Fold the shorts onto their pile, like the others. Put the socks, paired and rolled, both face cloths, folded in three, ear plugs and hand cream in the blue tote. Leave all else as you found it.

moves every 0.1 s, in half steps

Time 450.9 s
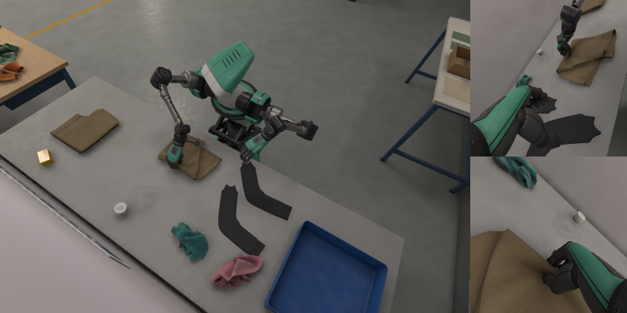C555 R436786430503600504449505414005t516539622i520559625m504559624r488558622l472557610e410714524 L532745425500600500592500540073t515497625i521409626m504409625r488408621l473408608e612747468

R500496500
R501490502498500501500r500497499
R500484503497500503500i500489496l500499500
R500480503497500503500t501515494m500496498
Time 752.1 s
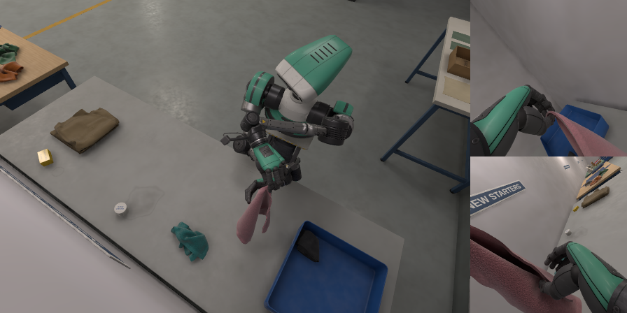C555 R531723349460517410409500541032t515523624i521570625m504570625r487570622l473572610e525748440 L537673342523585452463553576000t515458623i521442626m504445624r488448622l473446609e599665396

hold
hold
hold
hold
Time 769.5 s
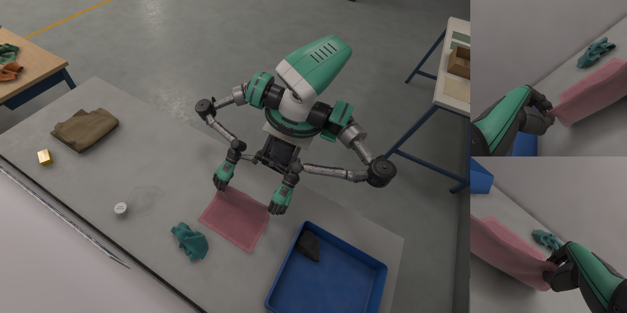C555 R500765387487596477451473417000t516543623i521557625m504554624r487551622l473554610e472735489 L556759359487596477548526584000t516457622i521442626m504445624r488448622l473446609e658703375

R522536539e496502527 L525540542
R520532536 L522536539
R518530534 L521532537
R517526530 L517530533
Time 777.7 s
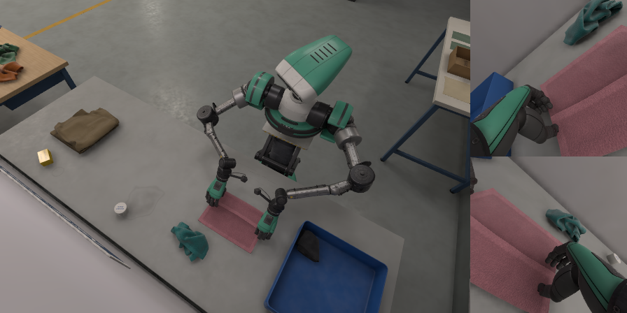C555 R494784379501600501450501414045t515517624i521577626m504576625r487577622l473579610e475738480 L545784343501600502550498586034t515478625i521429625m504428625r488428622l473426609e639709372

R499502496488500507500t500494500i500506500m500507500r500506500l500506500 L499504498485500507500t500504500i500496500m500497500r500497500l500496500
R499500496491500505500t501498500i500501500m500501500r500501500l500501500 L499502498490500506500
R498492494t501497500i500503500m500503500r500503500l500503500 L499492496
R495482491t500499500i500501500m501500500r500501500l500500499 L499482496
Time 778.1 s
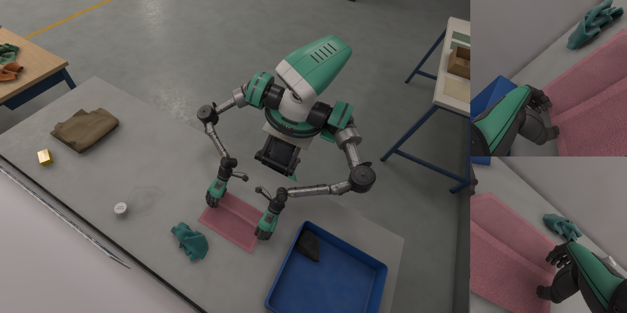C555 R493784377497600494450493414053t515513625i521580626m504581625r487581622l473583610e475739481 L544784342496600494550507586041t514481625i521425625m504425626r488425622l473422609e641711372

R494468490 L498470494e499480498
R494460490t500501500i500499500m500499500r500499500l500499500 L496462495
R494462492 L496462495
R494468492 L497470497
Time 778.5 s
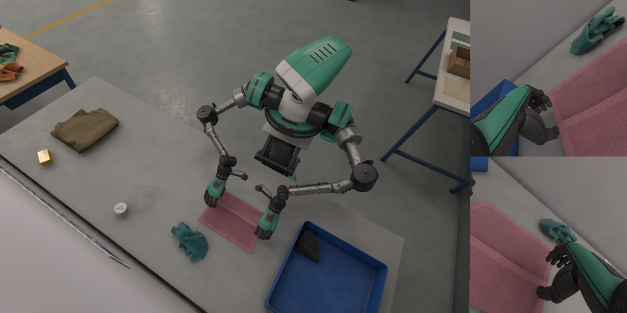C555 R492777375497600494450493414053t515513625i521581626m504581625r487581622l473583609e475737479 L544777341496600494550507586042t514482625i521425625m504425626r488425622l473422609e641707372

R499482496 L499484498
hold
hold
hold
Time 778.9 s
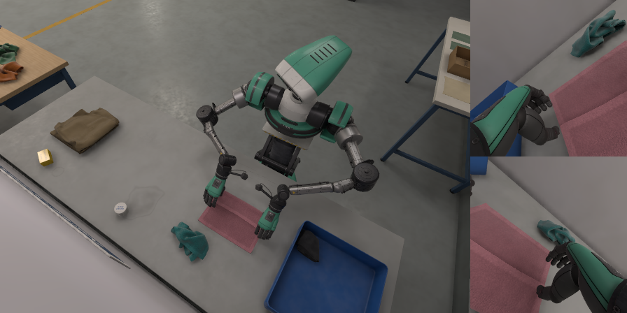C555 R491774374497600494450493414052t515513625i521580626m504581625r487581622l473583609e475736478 L543775341496600494550507586042t514482625i521425625m504425626r488425622l473422609e641706372

R490502485t500502500i500499500m500499500r500498500l500498500 L490500488t501499500i500501500m500501500l500501500
R480504467502500499500t500507500i500497500m500498500r500496500l500496500e508492475 L478502474503500497500t501498500r500501500l500502500
R471504454505500496500t500504500i500496500m500496500e510490463 L468506465505500496500i500502500
R467506449505500496500t500503500m500498500r500496500l500496500e514492457 L462506458506500498500t500498500i500502500m500502500r500502500l500502500
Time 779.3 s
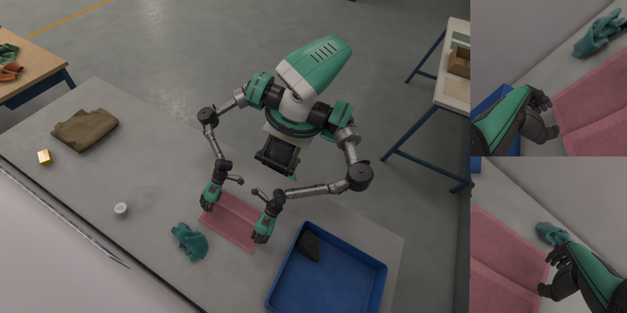C555 R487775367498600497450496414045t515518625i521577626m504578625r487578622l473579609e476735473 L538776335498600497550503586039t515480625i521426625m504426625r488426622l473424609e636706372

R466510447505500496500i500498500m500498500l500499500 L461510457506500498500t500495499i500502499
R465508446505500496500t500502500i500498500r500496500l500497500 L461506457506500498500t500499500i500501500m500501500r500502500l500502500
R469510450506500498500t500507499i500496499m500498499 L466510460505500496500t500496500i500502500m500501500l500501500
R474510457506500498500t500504500i500495500m500495500r500496500l500496500 L469510463503500497500t500500501m500502500r500502500l500501500
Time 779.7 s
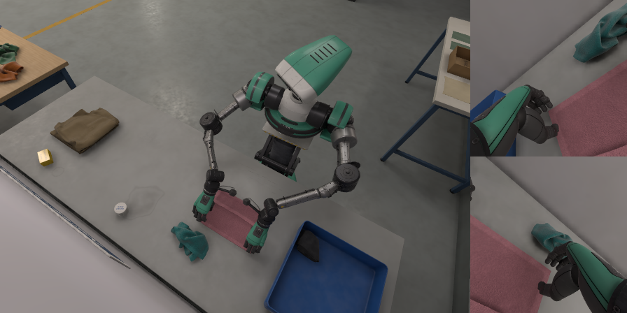C555 R480778356501600502450502414038t515522624i521574625m504576625r487573622l473576609e481734463 L530778326501600502550498586033t515476624i521429625m504428625r488428622l473426609e624709373

R480510464503500497500 L476510471503500497500t500497500i500501500l500501500
R485512476502500499500m500496500l500498500 L485512482503500497500t499500500m500501500
R491514486502500499500t500504500i500498500m500500499 L491512489t500501500l500501500
R498514494502500499500t500501500i500499500m500498500l500499500 L496514495502500499500t500501500i500501500l500501500
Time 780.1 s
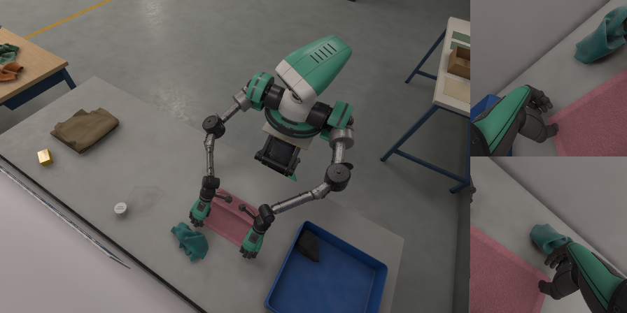C555 R477781352503600504450505414032t515524625i521570626m504572625r487571622l473574609e485733456 L527780322502600504550495586032t515476625i521429625m504429625r488429622l473427609e616712374

R499516498502500499500 L500518497
R499520498502500499500r500499500l500499500 L500520497503500500500m500501500r500501500l500501500e490504503
R499522498 L499518498
R500518497503500500500t500501500i500499500m500499500 L499516498502500499500t500499500i500499500
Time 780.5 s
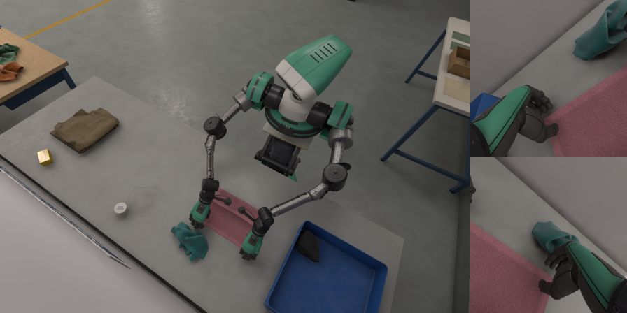C555 R477786351504600505450507414031t515524625i521570626m504570625r487570622l473573609e486734455 L527785322503600506550493586031t515476625i521430625m504430625r488430622l473428609e614713375

R499516498 L500516500i500501500
R499510498 L499510498
L500506500i500501500
hold
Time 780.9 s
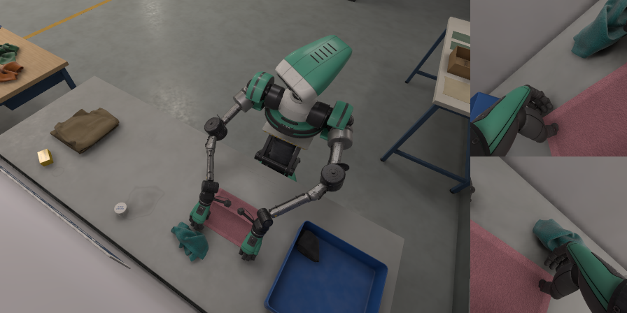C555 R476788351504600506450507414030t515524625i521569626m504569625r487570622l473573609e487734454 L527787322503600507551493586030t515476625i521431625m504430625r488430622l473428609e613715376

hold
R501500502 L500500500
R501502502 L500502500
R500502500 L500502500t500501500
R500502500
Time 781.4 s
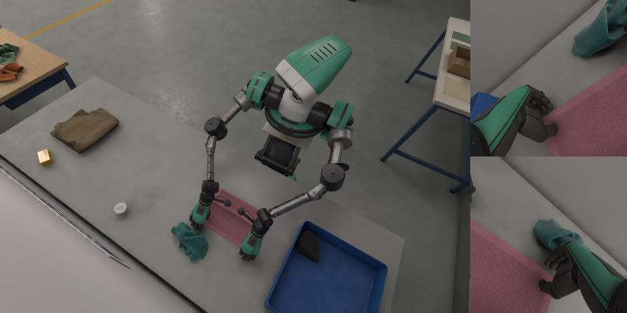C555 R477788351503600506450507414030t515524625i521569626m504569625r487570622l473573609e487734455 L527787322503600506550493586030t515476625i521431625m504430625r488430622l473428609e613715376

L500504500
hold
Lm501500500
hold
Rr500499500l500499500 Lt500499499i500499500r500502500l500502500
R500502500 L501502502502500499500r500501500l500501500
Rt500502500i500498500m500498500r500498500l500498500 Lt500497500i500501501m499502500r500502500l500502500
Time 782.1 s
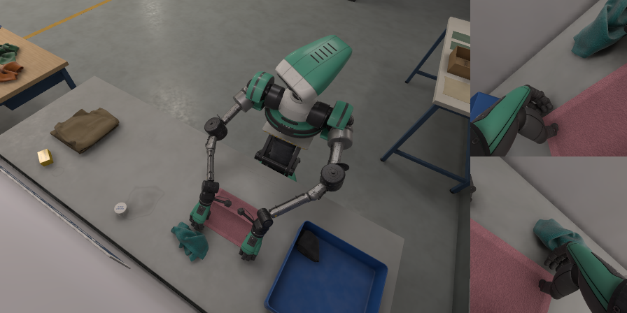C555 R477788351503600506450507414030t515524625i521569626m504569625r487569622l473572609e487734455 L527787322503600507550493586030t515476624i521431625m505431625r488431622l473429609e613715376

R501502502t500505499i500497499m500499500l500498500 L501502502t500497500i500501500m499500500r500504500l500505500
Rt500502500i500497500m500498500r500498500 L503504503t500493499i500503500m500501500r500504500
R503500503t500502500m500499500r500497500l500497500 L504504505502500499500t501488497i500506498m500503499r500504500l500504500
R503500503502500499500t500506499i500497500m500498500r500494500l500494500 L504502505t501487497i500507499m500504499
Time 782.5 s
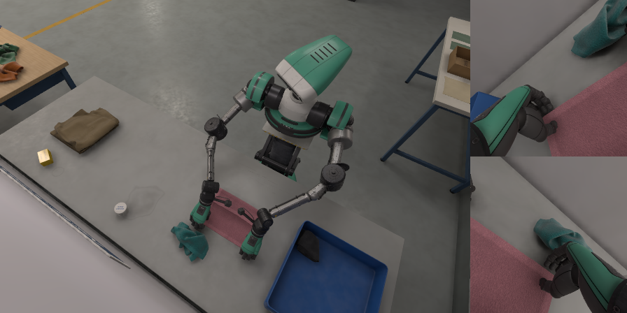C555 R477788352503600506450507414024t515527624i521566625m504567625r487567622l473570609e487735455 L527787322504600507550492586021t515469623i521434625m504433625r488435622l473434609e613715376

R501500504t500503500m500496500r500497500l500496500 L504502505i500506499m500504499r500502500l500502500
R501498504502500499500t500503499i500497499m500499500r500496500l500495500 L503500503502500499500t500495499m500503500r500502500l500502500
R502498506t500507498i500495499m500498499r500496500l500496500 L502500506t500496499i500503499m500503500r500503500l500503500
R504498505502500499500t501512496i500493498m500497498 L502500506i500503500m500503500r500503500l500503500
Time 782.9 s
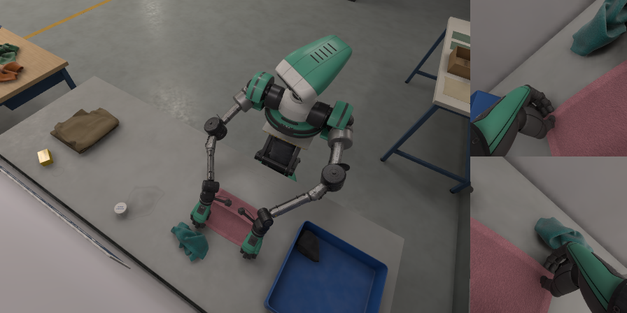C555 R477788353504600507450509414015t516533623i521562625m504565625r487561622l473563609e487735455 L528787323504600508550491586007t516460621i521439624m504437624r488438622l473436609e614715375

R504500505m500497499 L504500505t500497500
R503500503t499494502i500502501m500500501r500498500l500498500 L504500505502500499500i500503500m500502500r500502500l500502500
R501500504t499493504i500501502m500498502r500499500 L502500506t500497500i500504499m500502500r500503500l500502500
R501498504502500499500t499495503m500497501r500497500l500497500 L501500504t500496499i500504499m500503500l500503500
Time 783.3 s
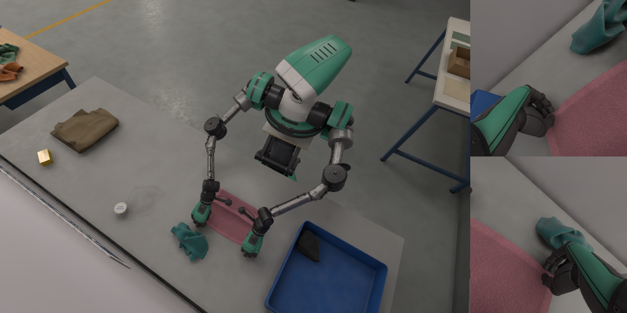C555 R478788353505600508450509414011t515535623i521560625m504563625r487559622l473561609e487735456 L528787324505600509550490586002t516458621i521441624m504440624r488441622l473439609e614715375

R501498504t500502501i500497500m500495500r500498500 L501500504i499504499r500503500
R503498503t500505500i500495500m500495500r500496500l500496500 Lt500496499i499504499m500503500l500502500
Rm500495500r500494500l500495500 L501500502i500505499
R501500502t500504500i500495500m500495500r500494500l500495500 Lt500495499i500505499r500501500l500502500
